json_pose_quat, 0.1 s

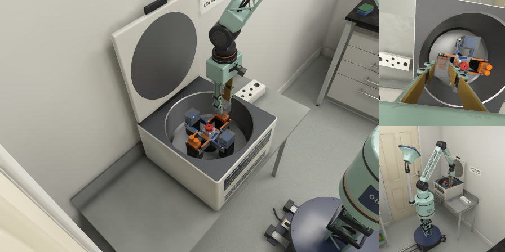R 182 -664 284, 0 0 -100, 100 0 0, 44. Base. Camera 875 -159 1167, -45 -46 -77, -66 74 -6
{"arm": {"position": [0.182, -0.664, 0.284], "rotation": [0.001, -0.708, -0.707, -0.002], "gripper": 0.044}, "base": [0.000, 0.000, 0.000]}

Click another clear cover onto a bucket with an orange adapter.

{"arm": {"position": [0.182, -0.664, 0.273], "rotation": [0.002, -0.707, -0.707, -0.001], "gripper": 0.034}}
